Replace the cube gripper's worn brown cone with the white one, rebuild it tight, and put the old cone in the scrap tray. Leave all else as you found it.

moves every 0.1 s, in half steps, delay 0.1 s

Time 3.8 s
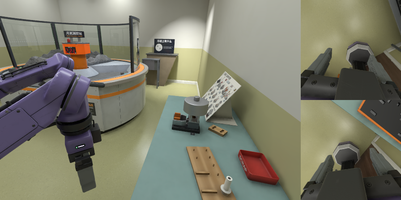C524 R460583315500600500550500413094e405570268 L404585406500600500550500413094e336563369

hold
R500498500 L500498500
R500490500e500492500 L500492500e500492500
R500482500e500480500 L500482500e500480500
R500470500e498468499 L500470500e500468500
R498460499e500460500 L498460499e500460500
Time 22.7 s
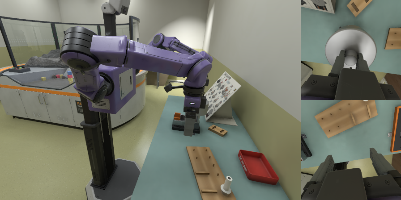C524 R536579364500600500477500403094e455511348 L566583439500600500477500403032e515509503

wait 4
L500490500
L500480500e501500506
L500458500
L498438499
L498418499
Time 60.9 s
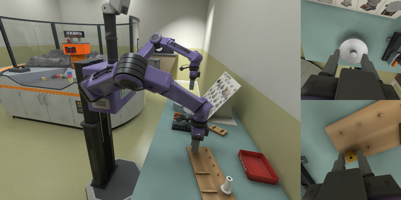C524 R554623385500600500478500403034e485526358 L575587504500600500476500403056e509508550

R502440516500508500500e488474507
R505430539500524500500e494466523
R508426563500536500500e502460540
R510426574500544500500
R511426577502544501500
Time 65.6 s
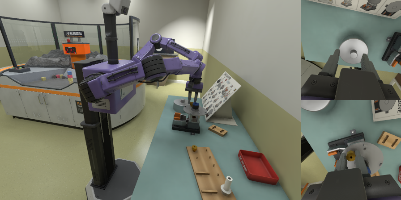C524 R564594451500600500598500478024e502530394 L575587504500600500476500403056e509508550

R498498499500362500500
R498498499500362500500
R498498499500362500500e509544489
R498498499500362500500
R500498500500362500500
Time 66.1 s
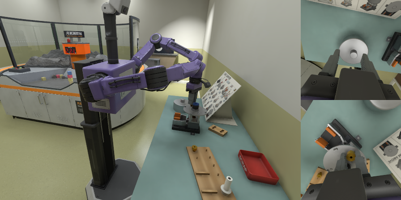C524 R564594451500600500565500576024e505539391 L575587504500600500476500403056e509508550

R500498500500362500500e505540496
R500498500500362500500
R500498500500362500500e506542502
R500498500501370498500
R500498500501410498500
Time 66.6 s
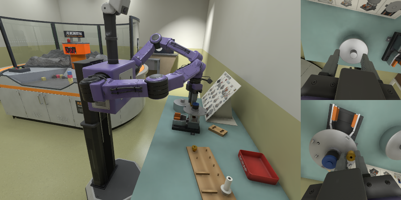C524 R564594451500600500454500589024e507550390 L575587504500600500476500403056e509508550

R500498500501456498500
hold
R500498500500498500500
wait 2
R500498500500500500515
R500498500500500500505
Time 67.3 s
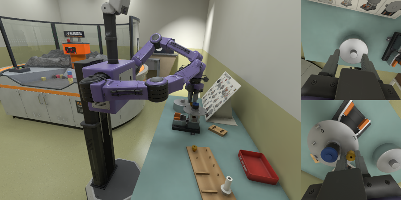C524 R564594451500600500437500578024e507551390 L575587504500600500476500403056e509508550

hold
hold
R498500499500508500500
R498500499500548500500e498490496
R498500499500592500500
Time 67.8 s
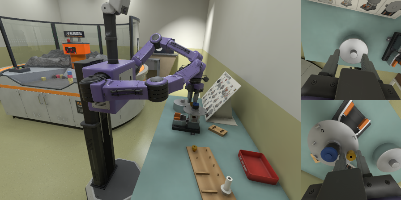C524 R564594451500600500438500579029e507551390 L575587504500600500476500403056e509508550

R500500500500624500500e496468499
R500500500502634501500
R500500500502636501500
R500498500500636500500e492462502
R500498500500636500500
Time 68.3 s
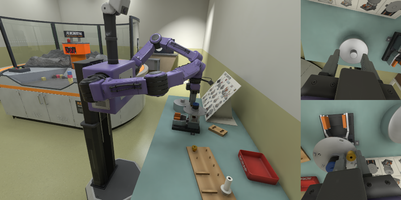C524 R564594451500600500522500598029e506544390 L575587504500600500476500403056e509508550

R500500500500634500500
R500500500502634501500e492464509
R500500500502636501500
R500498500502636501500e489464512
R498498499500636500500
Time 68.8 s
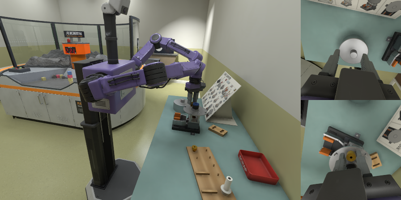C524 R564594451500600500596500528029e504535392 L575587504500600500476500403056e509508550

R498498499500636500500e489464517
R500500500500636500500
R500500500502636501500
R500500500502634501500e486466524
R500500500502634501500
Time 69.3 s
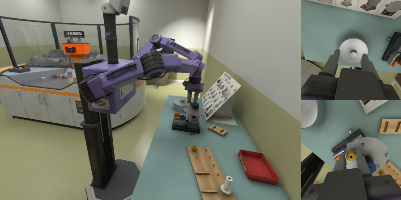C524 R564594451501600500570500429029e501526396 L575587504500600500476500403056e509508550

R500500500500636500500e487472527
R500498500500636500500
R500498500502636501500
R498500499502636501500e483476532
R498500499500628500500
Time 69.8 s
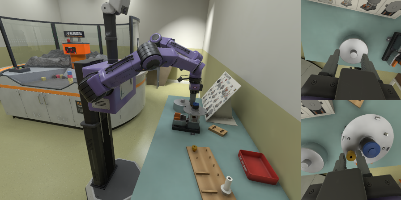C524 R564594451500600500461500408029e497518404 L575587504500600500476500403056e509508550

R500500500500588500500
R500498500500542500471
hold
hold
hold
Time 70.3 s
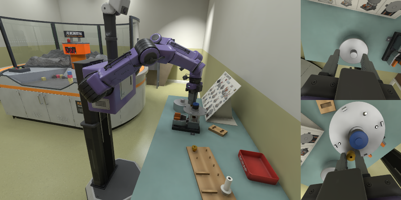C524 R564594451500600500422500438023e495517408 L575587504500600500476500403056e509508550

R500500500500492500500
R500500500500452500500
R500500500500406500500e515518471
R500500500500374500500
R500500500500364500500
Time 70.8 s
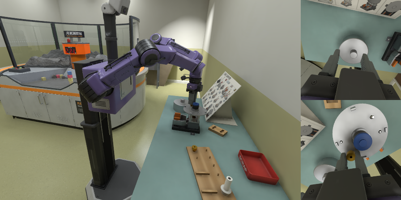C524 R564594451500600500441500419023e496518406 L575587504500600500476500403056e509508550

R500500500500362500500e519530465
R500500500500362500500
R500500500500362500500
R500500500500362500500e516538472
R500500500500362500500
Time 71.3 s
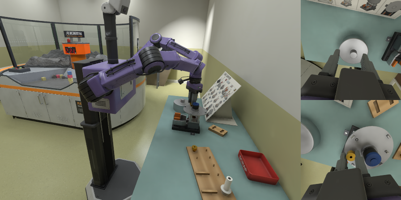C524 R564594451500600500553500415023e501526397 L575587504500600500476500403056e509508550

R500500500500362500500
R500500500500362500500e515542478
R500500500500362500500
R500500500500362500500
R500500500500362500500e508540484
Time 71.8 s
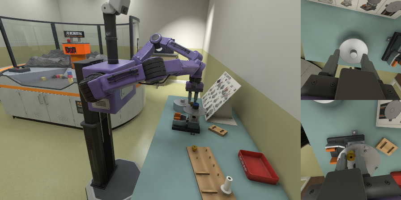C524 R564594451500600500600500497023e503533393 L575587504500600500476500403056e509508550

R500500500500362500500
R500500500500362500500e508542488
R498500499500362500500
R498500499500360500500e507542493
R498500499500360500500
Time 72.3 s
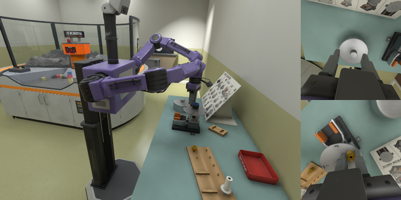C524 R564594451500600500539500592023e506543390 L575587504500600500476500403056e509508550

R498500499500362500500e507544500
R498500499500362500500
R498500499500362500500e505542503
R498500499500362500500
R498500499500370500500e503542507
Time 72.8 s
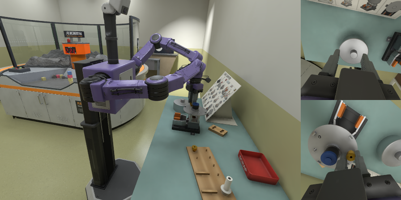C524 R564594451500600500445500583023e507551390 L575587504500600500476500403056e509508550

R498500499500410500500
R498500499500456500500
hold
hold
hold
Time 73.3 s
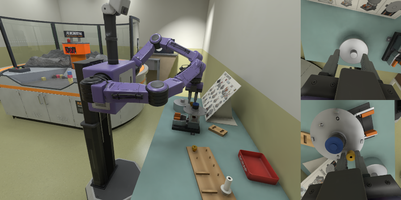C524 R564594451500600500407500536023e507556391 L575587504500600500476500403056e509508550

R499500497500500500514
R499500497500500500505
hold
R499500502
R499500502500526500500
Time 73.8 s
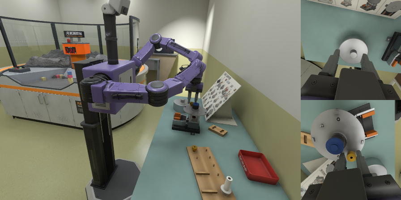C524 R564594451500600500407500536028e507556391 L575587504500600500476500403056e509508550

R499500502500572500500
R500500500500614500500e497466493
R500500500500634500500
R500498500500638500500e495462497
R500498500500638500500
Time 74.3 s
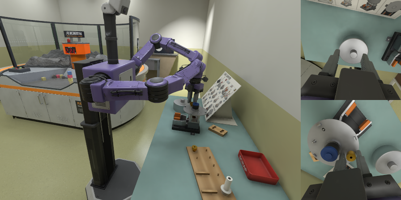C524 R564594451500600500442500581028e507551390 L575587504500600500476500403056e509508550

R500498500502638501500e494464498
R500500500502638501500
R498500499500638500500e493462503
R498498499500638500500
R500498500500638500500e491464506
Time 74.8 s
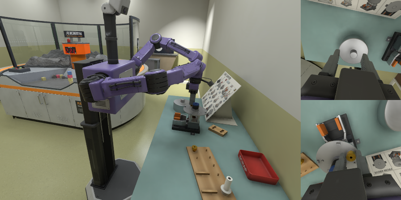C524 R564594451500600500545500589028e506542391 L575587504500600500476500403056e509508550

R500498500500638500500
R500500500500638500500e491464511
R500500500500638500500
R500500500502638501500
R500500500502638501500e488464518
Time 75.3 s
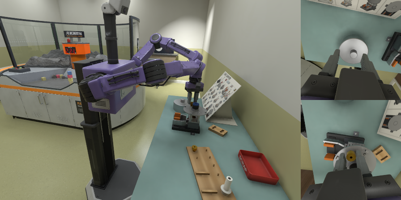C524 R564594451500600500600500501028e503533393 L575587504500600500476500403056e509508550

R500498500500638500500
R498500499500638500500e487468523
R498498499500638500500
R498500499502638501500
R500500500502638501500e485470529
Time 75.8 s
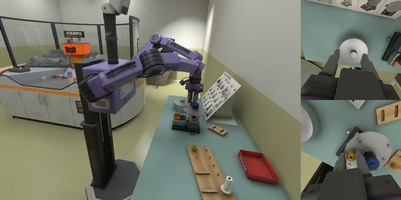C524 R564594451500600500547500412028e500525398 L575587504500600500476500403056e509508550

R500500500502638501500
R500500500500638500500e484474530
R500498500500638500500
R500498500500612500500
R500498500500566500500
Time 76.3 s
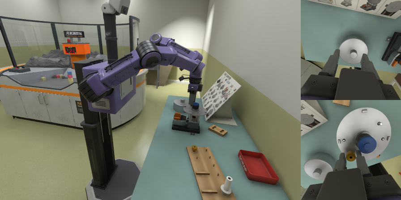C524 R564594451500600500435500424028e496517407 L575587504500600500476500403056e509508550

R500500500500526500472
hold
hold
hold
R500500500500472500500
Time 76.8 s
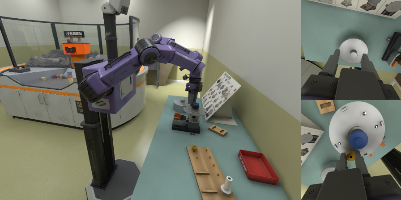C524 R564594451500600500422500438024e495516408 L575587504500600500476500403056e509508550

R500500500500426500500e512516475
R500500500500386500500
R500500500500368500500
R500500500500362500500
R500500500500362500500e519534465
